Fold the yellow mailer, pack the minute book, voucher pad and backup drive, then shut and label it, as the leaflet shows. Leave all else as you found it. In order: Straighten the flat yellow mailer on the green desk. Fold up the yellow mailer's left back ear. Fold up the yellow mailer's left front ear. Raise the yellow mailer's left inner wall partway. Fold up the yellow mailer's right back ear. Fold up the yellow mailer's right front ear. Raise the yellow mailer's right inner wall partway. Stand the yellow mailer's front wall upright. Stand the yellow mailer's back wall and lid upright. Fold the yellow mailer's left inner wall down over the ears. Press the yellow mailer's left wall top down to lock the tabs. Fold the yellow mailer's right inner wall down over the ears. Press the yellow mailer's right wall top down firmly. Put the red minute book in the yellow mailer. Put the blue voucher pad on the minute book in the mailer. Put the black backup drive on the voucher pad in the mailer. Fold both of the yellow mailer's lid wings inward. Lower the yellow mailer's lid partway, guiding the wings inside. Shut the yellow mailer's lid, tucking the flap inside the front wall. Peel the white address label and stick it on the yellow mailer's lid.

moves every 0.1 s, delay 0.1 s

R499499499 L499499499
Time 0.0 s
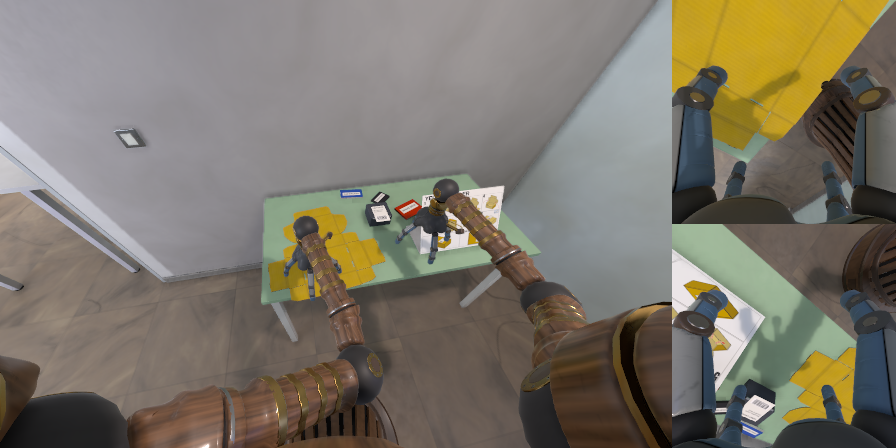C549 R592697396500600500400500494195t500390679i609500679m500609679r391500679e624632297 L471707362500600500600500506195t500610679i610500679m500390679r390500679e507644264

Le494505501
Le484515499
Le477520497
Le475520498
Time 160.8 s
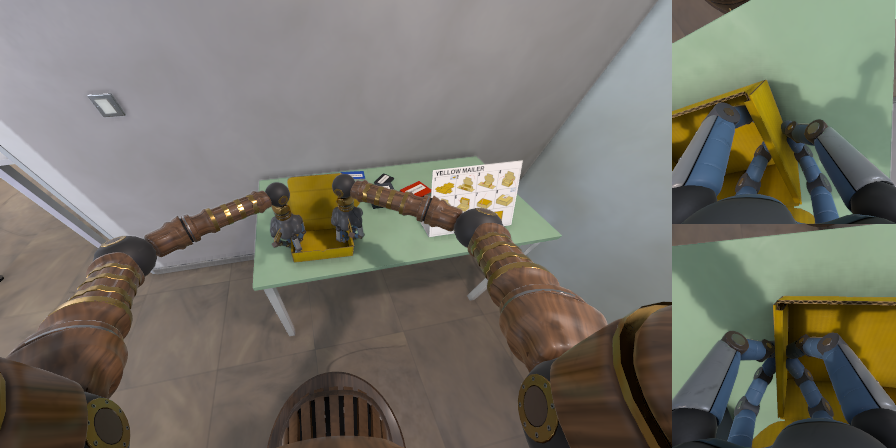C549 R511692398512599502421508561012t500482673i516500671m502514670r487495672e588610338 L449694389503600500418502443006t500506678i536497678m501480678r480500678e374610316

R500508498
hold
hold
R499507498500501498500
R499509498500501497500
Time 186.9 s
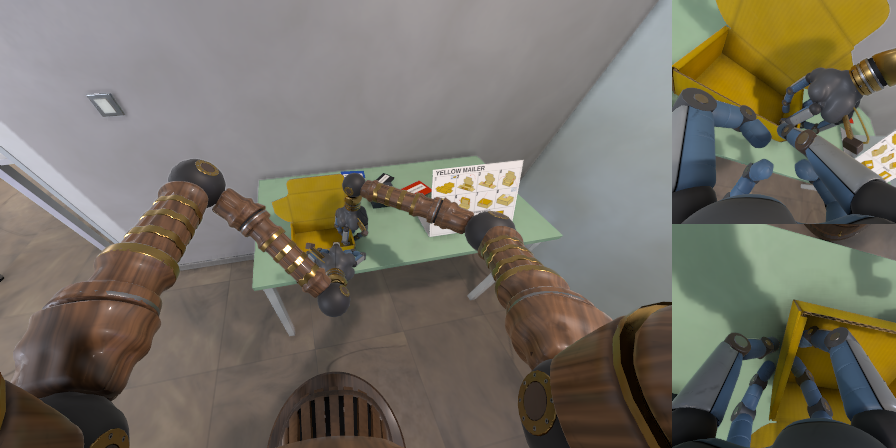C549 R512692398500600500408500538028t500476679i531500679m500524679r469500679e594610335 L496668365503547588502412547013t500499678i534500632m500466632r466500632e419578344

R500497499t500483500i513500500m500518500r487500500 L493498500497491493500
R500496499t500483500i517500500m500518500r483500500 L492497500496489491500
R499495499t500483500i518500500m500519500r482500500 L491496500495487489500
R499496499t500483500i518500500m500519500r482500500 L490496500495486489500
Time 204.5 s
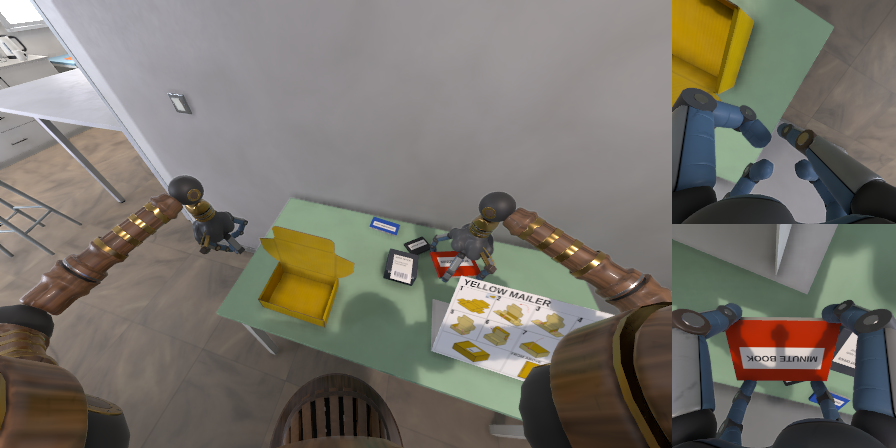C549 R603672353501600501426500568149t500412680i583497679m498581679r419500679e657604263 L398670366508600501443506418014t500499678i534500632m500466632r466500632e341611275

R474452490
R473452490499501500500t500505500m508491500r508493500
R472454489499502500500i488507500m508492500r507494500e500477524
R469458488500502501500e503455525
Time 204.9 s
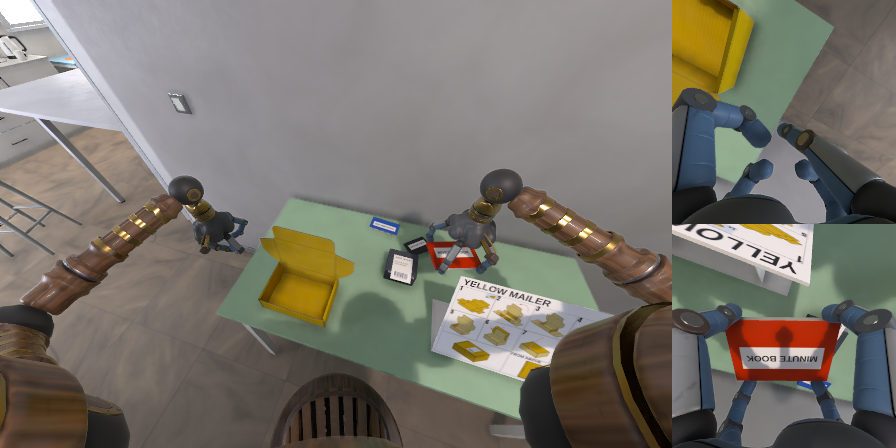C549 R592651349501600501428500570149t500412679i583497679m498581679r419500679e658597270 L398670366508600501443506418014t500499678i534500632m500466632r466500632e341611275

R464463487500503501500t500504501i489507500r506494500e504439527
R458473485499503501500t500503501m508493500e496455532
R453484483499503501500i490507501r505495501e488483535
R449494482499503501500t500505500i488507500m508492500r507494500e484499538
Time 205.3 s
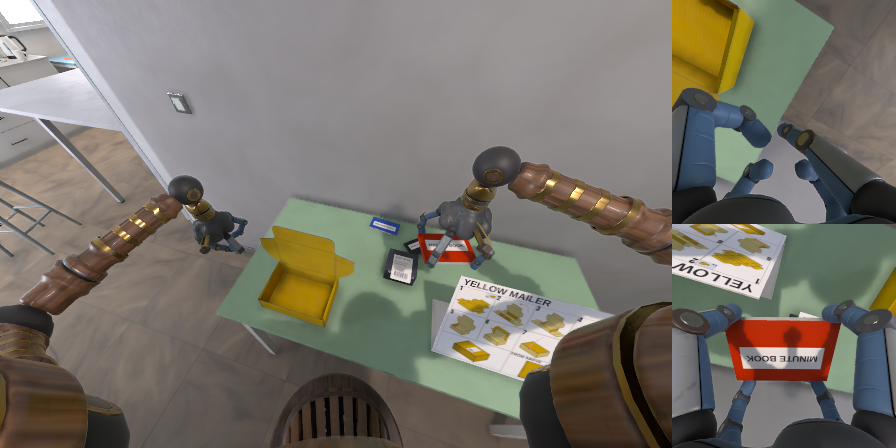C549 R577636344501600501431500573150t500411679i584498679m498581679r419500679e659577281 L398669366508600501443506418014t500499678i534500632m500466632r466500632e341611275

R448499481500503501500t500506500i486507500m508490500r509494500e478502542
R448501480500503501500t500508501i483507500m508487500r512494500e476502543
R448501480500503501500i484507500e472502545
R448501480499504501500t500507501i485507500m509489500r510494500
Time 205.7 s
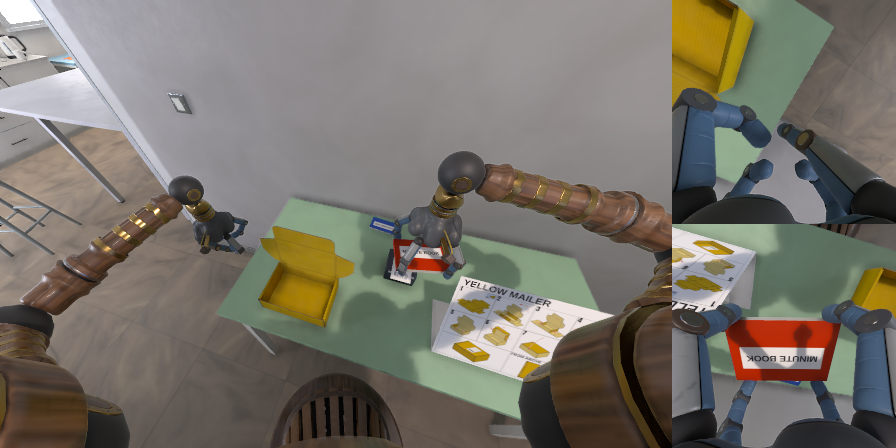C549 R555635336501600501435500576149t500412679i583498679m498581679r419500679e651576298 L398670366508600501443505418014t500499678i534500632m500466632r466500632e342611275

R448501480499504501500t500506500r509493500
R449501481500503501500
R449501481500503501500i486508500m509490500
R449501481499503501500i487508500r508493500e451502542
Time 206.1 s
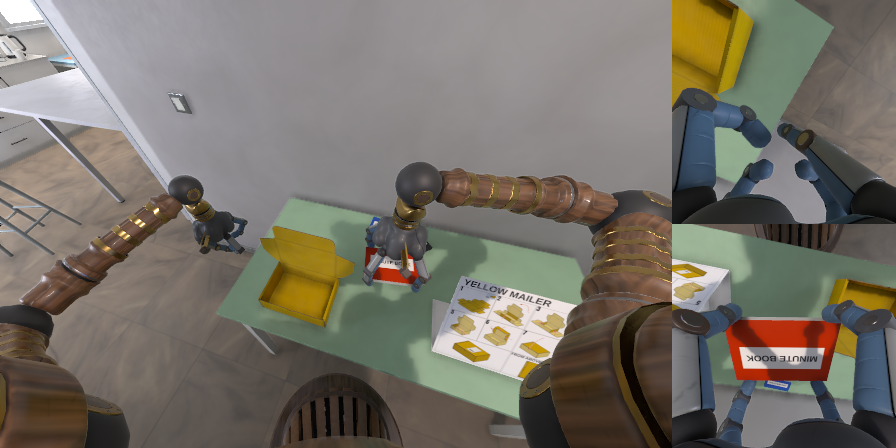C549 R532635328501600501440500580149t500412679i583498679m498581679r419500679e634577319 L398669366508600501443506418014t500499678i534500632m500466632r466500632e342611275

R449501483499503501500t500504501m508491500r507494500e448501539
R449503489500503501500i488508501e446504535
R450506495500503501500m508492500e446505530
R453513501500503501500t500506500i487508500m508490500r508494500
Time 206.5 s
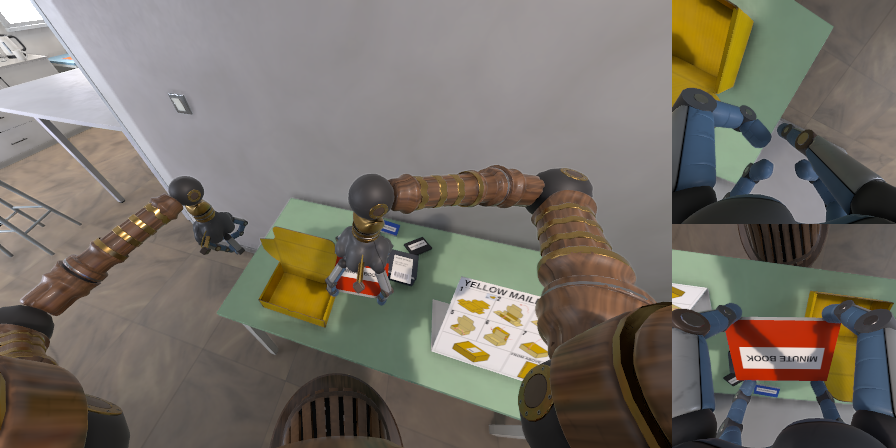C549 R509637321501600500444500583150t500411680i584498679m498581679r419500679e611578337 L398670366508600501443506418014t500499678i534500632m500466632r466500632e342612275

R457521504500503501500t500508500i483508500m509488500r511493500
R462531505500502501500m509487500
R466537505501502501500
R467540505501502501500t500507501i484508500m509488500r510493500e469523504
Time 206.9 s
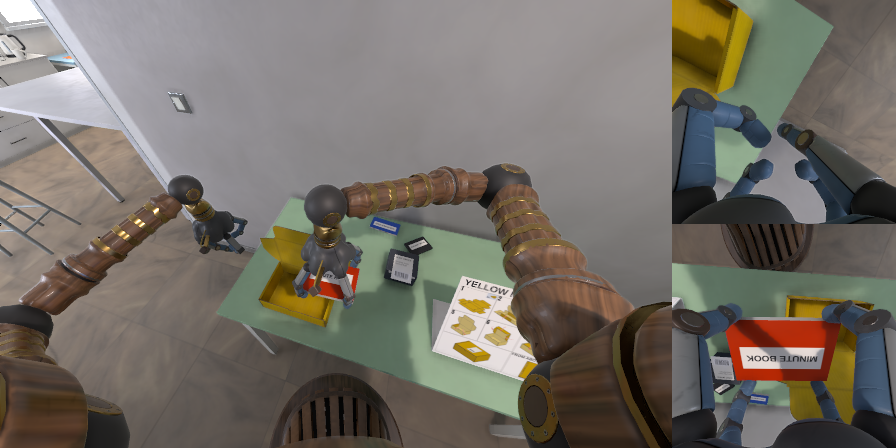C549 R490646323501600499448501585149t500412679i583498679m498581679r419500679e590583346 L399669366508600501443506418014t500499678i534500632m500466632r466500632e342611275

R466540505501502501500t500506501i485508500m509489500e470521503
R466540506501503501500i486508500r509493500e470522501
R466540505e470524499
R468538505500502502500i485509500e471523497
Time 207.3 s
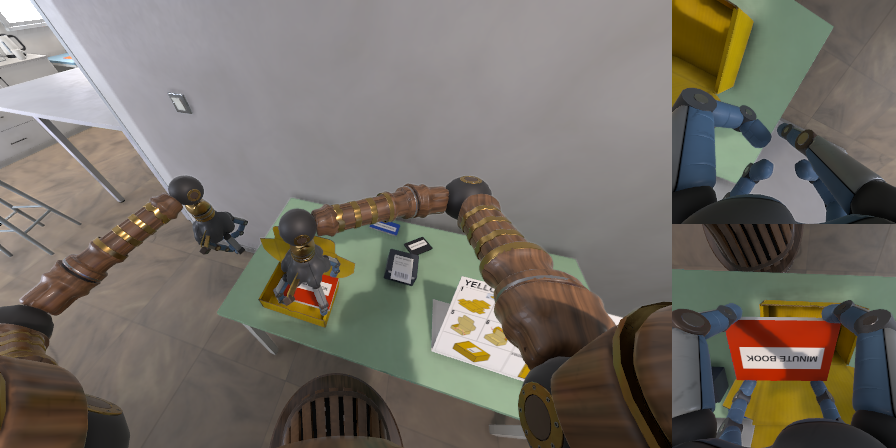C549 R474664325501600500451501587149t500412680i583498679m498581679r419500679e575593347 L399670366508600501443506418014t500499678i534500632m500466632r466500632e342611275

R471535505500502502500t500507501m510488500r510492500e474519497
R479526504501502501500
R487516503
R494508502t500508500i484509500m510487500r511492500
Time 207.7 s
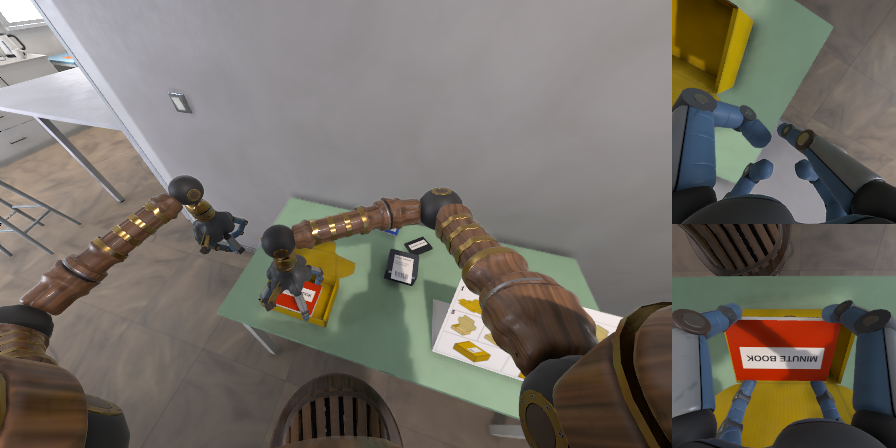C549 R462679327501600499454501589149t500412680i583498679m498581679r419500679e563601346 L399670366508600501443506418014t500499678i534500632m500466632r466500632e342611275

Ri483509500
hold
Ri484509500
hold
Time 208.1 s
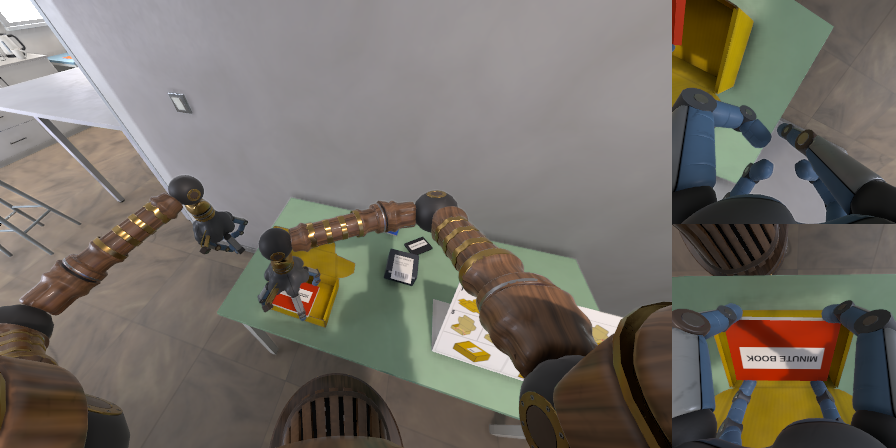C549 R460681328501600500454500589149t500412679i583498679m498581679r419500679e561602346 L399669366508600502443506418014t500499678i534500632m500466632r466500632e342611275

Rt500506501i485509500m509488500r510493500
R502498499
R503498500i486509500m509489500r509493500
Ri485509500
Rt500507501i484509500m510487500r511492500
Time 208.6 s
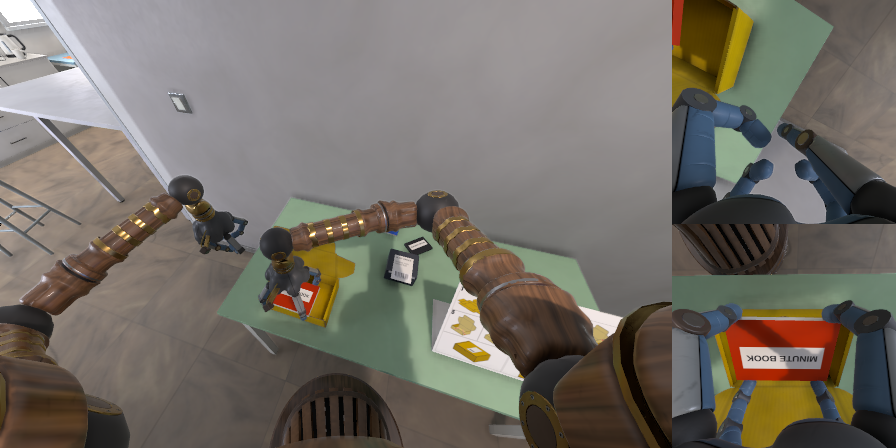C549 R460681328500600500454500589149t500412680i583498679m498581679r419500679e562602346 L399670366508600501443506418014t500499678i534500632m500466632r466500632e342611275

hold
Rt500508501i483509500
R502500501t500508500
R503502505
R505506511
R507509517
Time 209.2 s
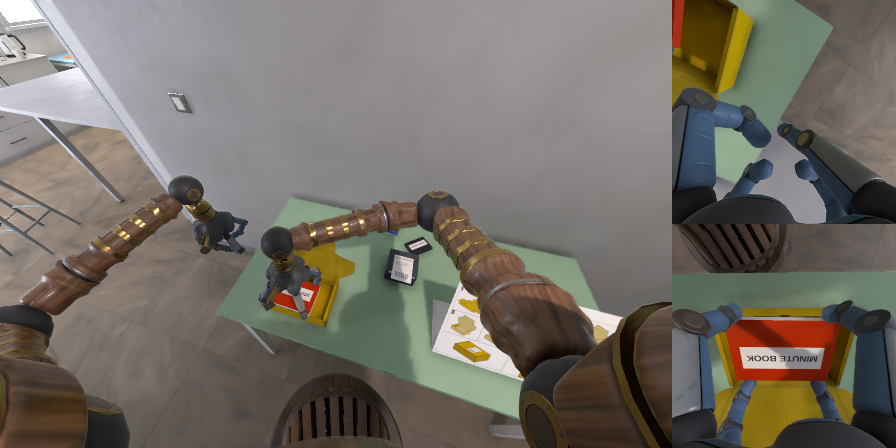C549 R461682329500600500454500589149t500412680i583498679m498581679r419500679e563602346 L399670366508600502443506418014t500499678i534500632m500466632r466500632e342611275

R507513518
R506517516t500507501i485509500m510488500r510492500e505504498
R505522510e503507497
R503528505e500512495
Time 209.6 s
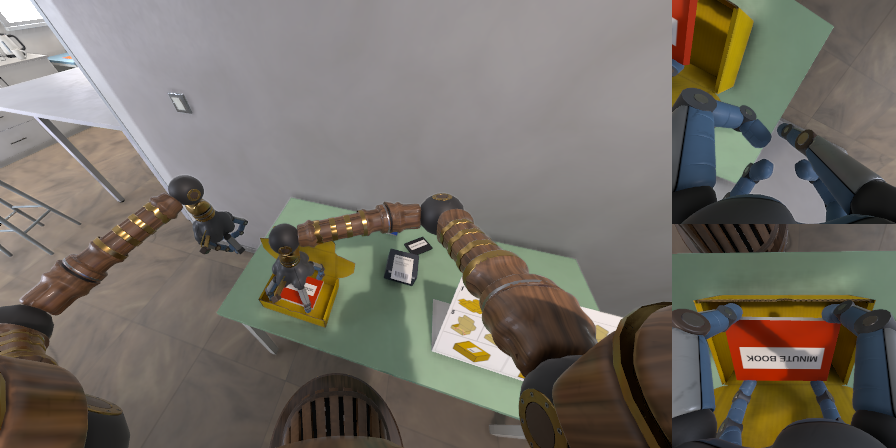C549 R463688337501600500454500589149t500412679i583498679m498581679r419500679e565604345 L399670366508600501443506418014t500499678i534500632m500466632r466500632e342611275

R501533500e497517493
R500533499i484510500m510487500r511492500e496516493
R501529498e497514494
R501520500e498510496
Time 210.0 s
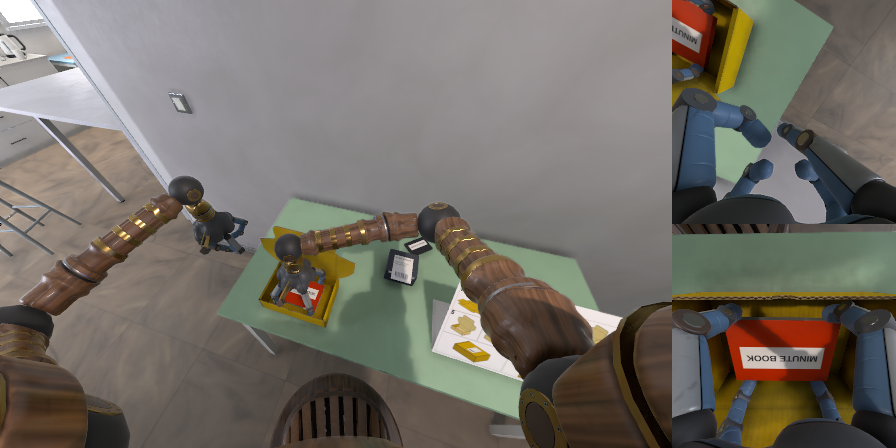C549 R463702338501600500454501589149t500412680i583498679m498581679r419500679e565611342 L399670366508600502443506418014t500499678i534500632m500466632r466500632e342612275

R502512499e499506497
R501505499e499502499
R501502499
hold
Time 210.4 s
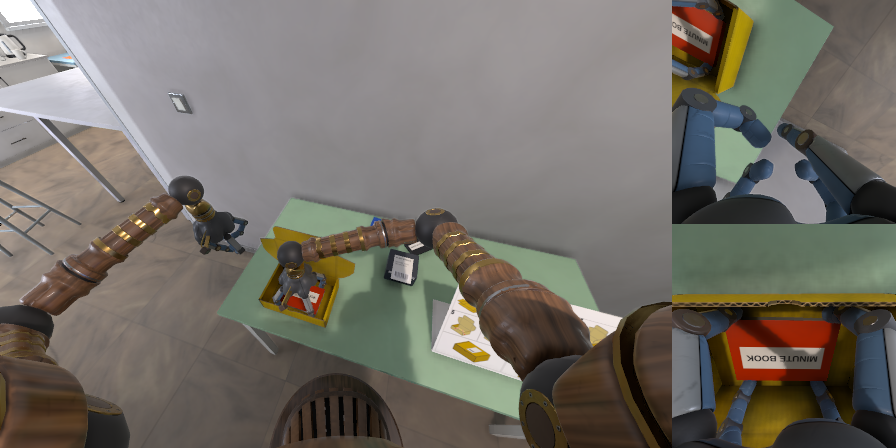C549 R463709338500600500454500589149t500412680i583498679m498581679r419500679e564613341 L399670366508600502443506418014t500499678i534500632m500466632r466500632e342612275

hold
R501499499500500500500
hold
hold
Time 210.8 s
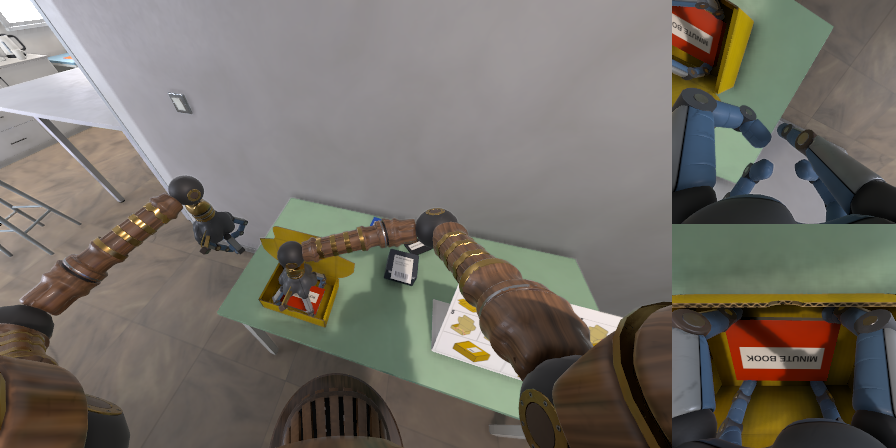C549 R463709338500600500454500589149t500412680i583498679m498581679r419500679e565613341 L399670366508600501443506418014t500499678i534500632m500466632r466500632e342611275

hold
hold
hold
hold
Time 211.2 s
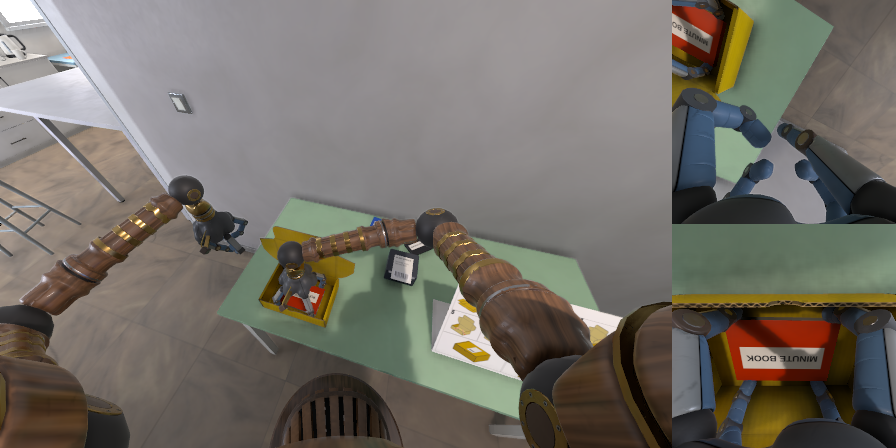C549 R463709338500600500454500589149t500412680i583498679m498581679r419500679e565613341 L399670366508600501443506418014t500499678i534500632m500466632r466500632e342611275

hold
Rt500505500i488504500m504490500r508496500
Rt500502500i497502500m502497500r502498500
Rt500499500i501500500m500501500r499500500
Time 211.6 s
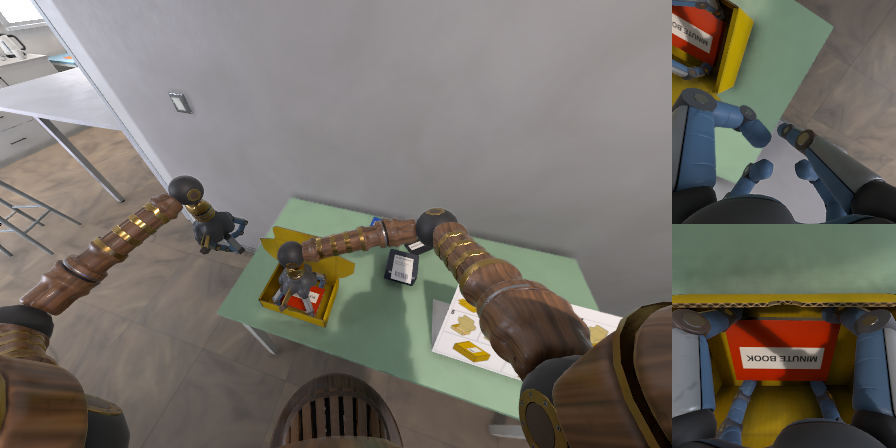C549 R463709338500600500454500589149t500412680i583498679m498581679r419500679e565613341 L399670366508600501443506418014t500499678i534500632m500466632r466500632e342611275

Rt500499500i502501500m501502500r499500500
Rt500498500i502501500m501502500r498499500
Rt500497500i503501500m501503500r498499500
Rt500496500i504501500m501504500r496499500
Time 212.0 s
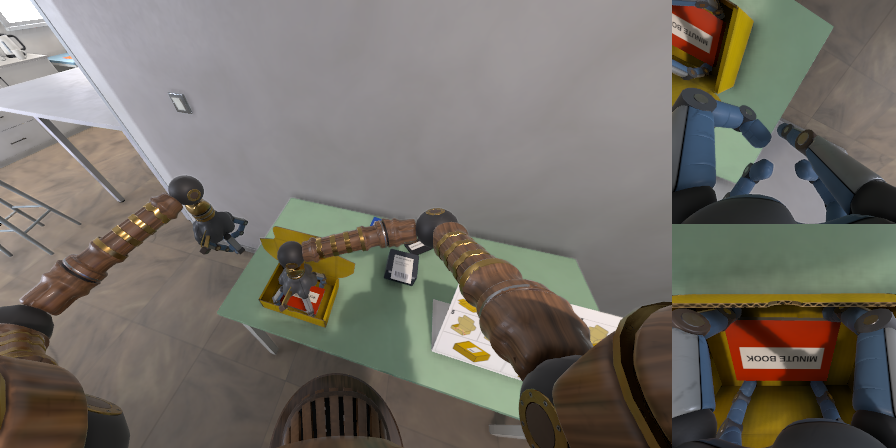C549 R463709338500600500454500589153t500410680i585497679m497583679r417501679e565613341 L399670366508600501443506418014t500499678i534500632m500466632r466500632e342611275

Rm501504500
Rt500499500i501500500m500502500
Rt500501500
hold
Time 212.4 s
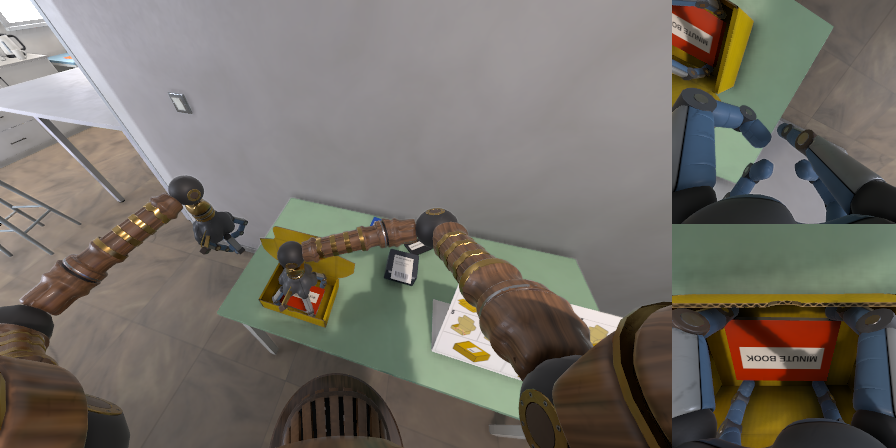C549 R463709338500600500454500589160t500406680i589498679m498586679r414500679e565613341 L399670366508600501443506418014t500499678i534500632m500466632r466500632e342611275

hold
R501496499
R501490500
R501479500
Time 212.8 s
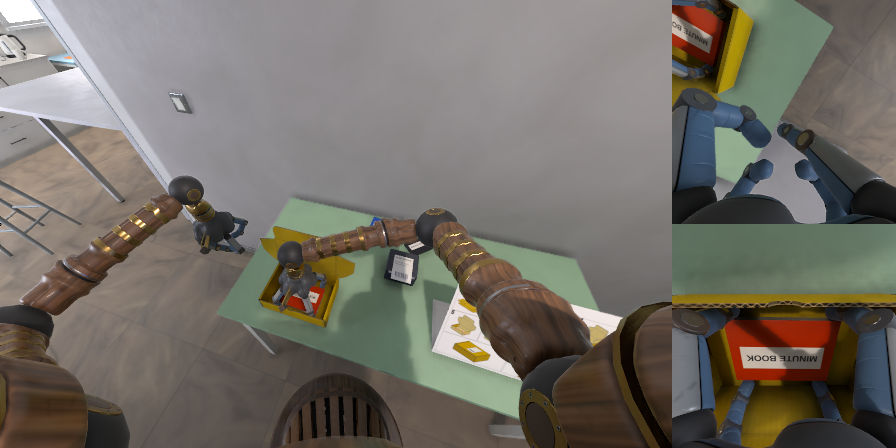C549 R463708338500600500454500589159t500407680i589498679m498586679r414500679e565613341 L399670366508600501443506418014t500499678i534500632m500466632r466500632e342611275

R501468499
R500458495e501480509
R499452492t500501500i500501500m501502500r498500500e498477510
R497450488t500502500e496478509
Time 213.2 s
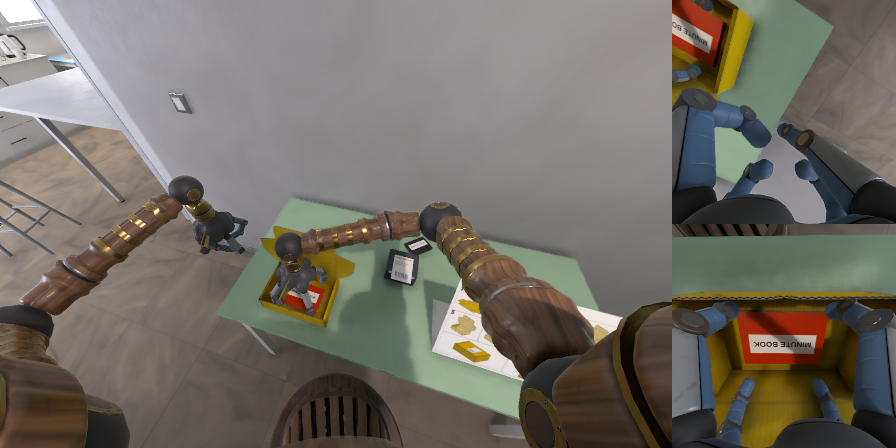C549 R463695338500600501454499589159t500407680i589498679m498586679r413500679e566607344 L399670366508600501443506418014t500499678i534500632m500466632r466500632e342611275

R496450486t500503500i500502500m502502500e494479508
R498449489e494477508
R500448493e496477507
R501446497e498474507
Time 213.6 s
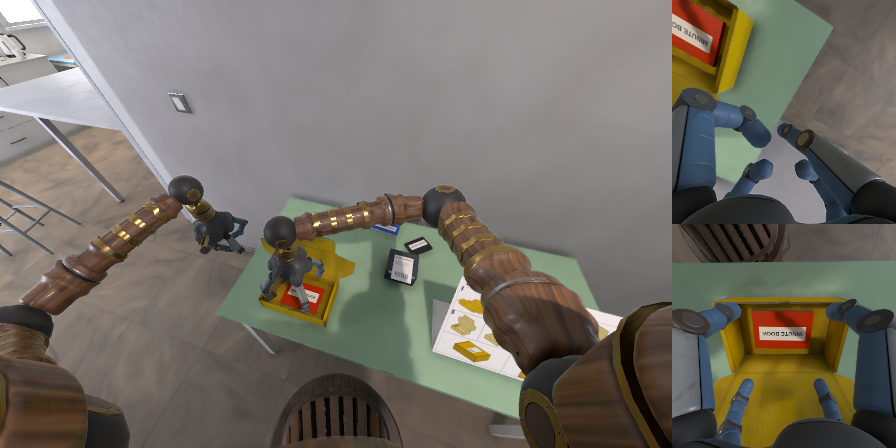C549 R462673333500600501454499589158t500410680i589500679m500588679r412500679e565597347 L399669366508600501443506418014t500499678i534500632m500466632r466500632e342611275

R502446500e498472507
R503445501e498473506
R503446501e499471506
R506448504
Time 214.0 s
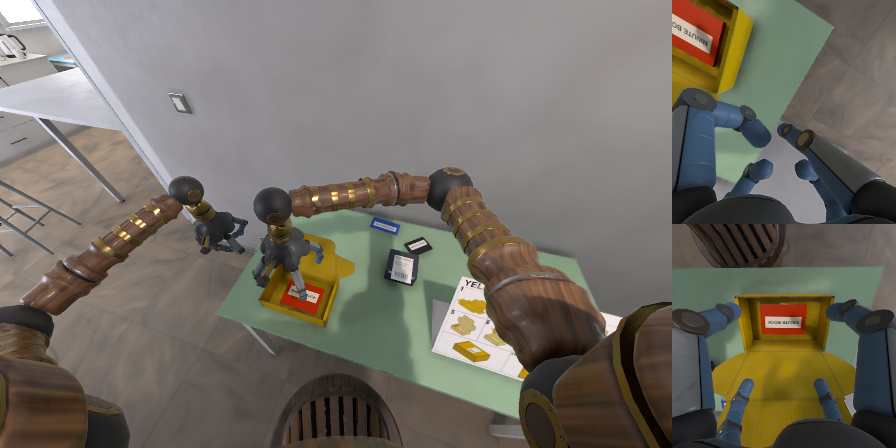C549 R462650333500600501454499589158t500410680i589500679m500588679r412500679e565586350 L399670366508600501443506418014t500499678i534500632m500466632r466500632e342612275

R510451508
R519460517499501499500
R527472524e528472499
R534484531500501500500e538470496
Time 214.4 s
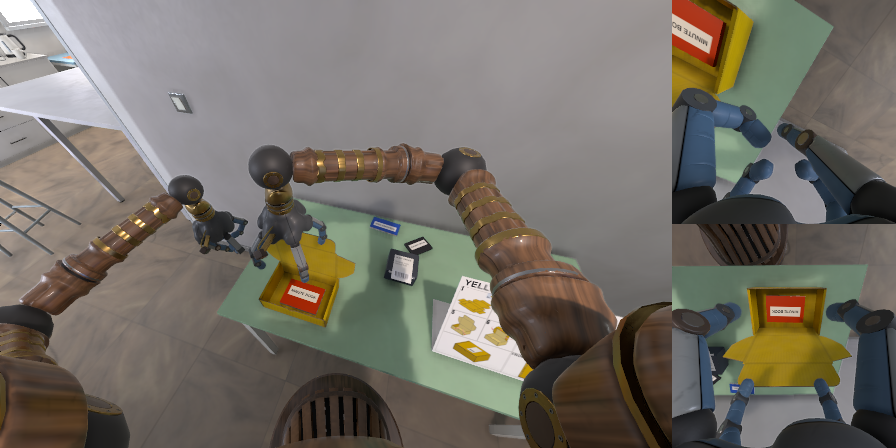C549 R467629337500600500455500589158t500410680i589500679m500588679r412500679e569575352 L399669366508600502443506418014t500499678i534500632m500466632r466500632e343611275

R538491536e540483493
R540496537e539496491
R540498537500501500500e535500491
R539500537e532500490
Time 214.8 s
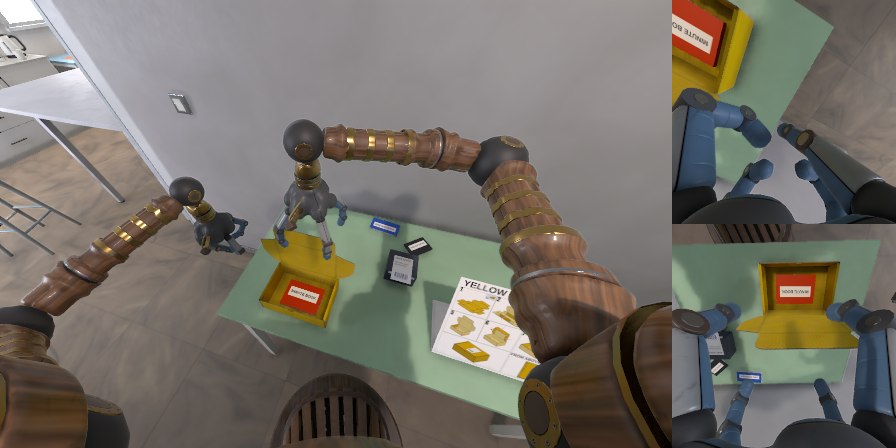C549 R482626352500600500455500590158t500410680i589500679m500588679r412500679e586568348 L399671366508600501443506418014t500499678i534500632m500466632r466500632e342612275

R539501537500501499500
R538505535
R537513533501501500500
R535522531501501500500e521512490
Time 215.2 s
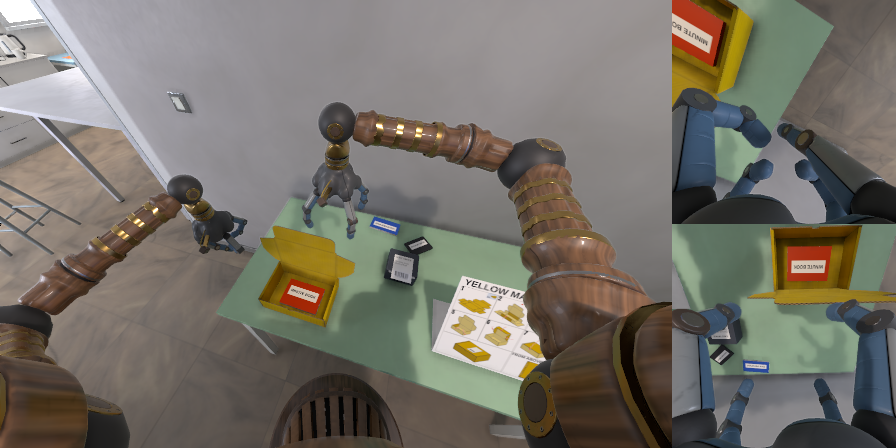C549 R499625369500600499456501590158t500410680i589500679m500588679r412500679e599567344 L399669366508600502443506418014t500499678i534500632m500466632r466500632e342611275

R530526527e515512492
R518517516
R506506504
hold
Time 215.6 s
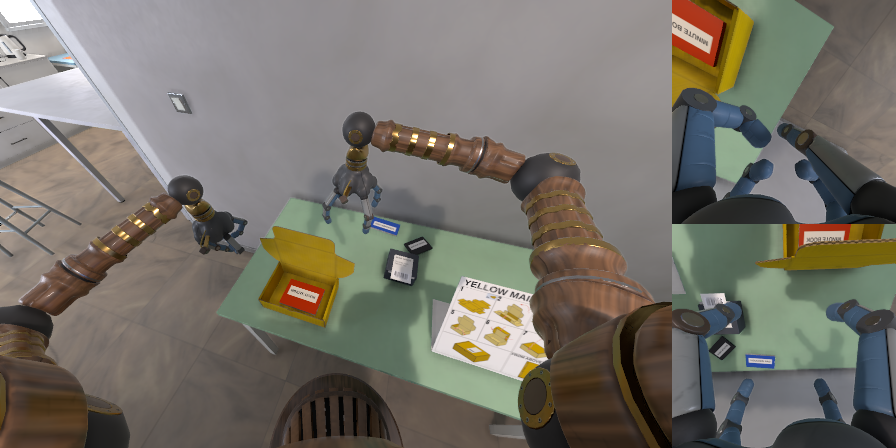C549 R511635380500600499457501590158t500410680i589500679m500588679r412500679e606572340 L398669366508600501443506418014t500499678i534500632m500466632r466500632e342611274

hold
hold
hold
R514515511500501500500t500495500i506500500m500507500r493500500
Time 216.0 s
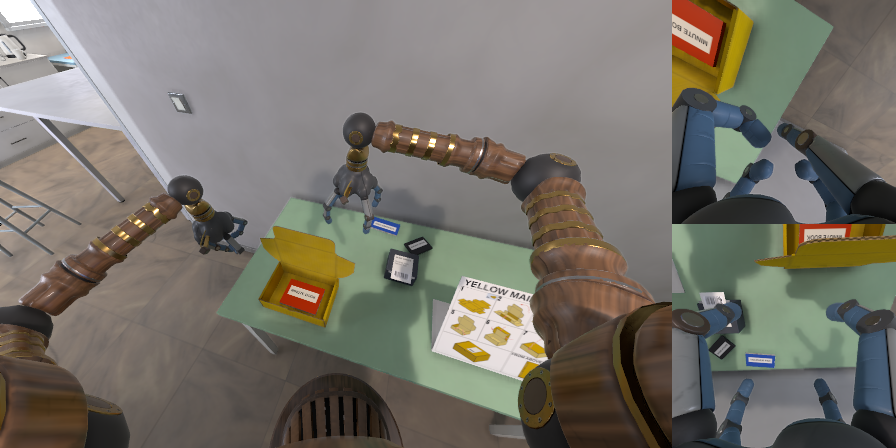C549 R511635380500600500457500590158t500410680i589500679m500588679r412500679e607572340 L399669366508600502443506418014t500499678i534500632m500466632r466500632e342611275

R526530523t500489500i512500500m500512500r488500500
R531537528t500488500i513500500m500513500r487500500e511517492
R530536527t500492499m500508499
R530536527501501500500
